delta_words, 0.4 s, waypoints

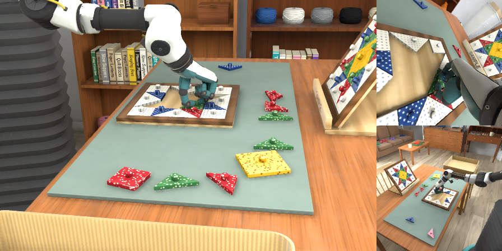R 12 394 1045, 0 100 0, 80 0 60, 3, tips 18 34 106, 19 58 108, 6 44 64, -10 42 57, -22 41 52. Base. Camera 414, -1 39 92, 100 3 0

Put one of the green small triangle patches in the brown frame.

R right 2 down 1 near 1 close 3t500502499i500496498m500500500r501499502l501499501 B500500500
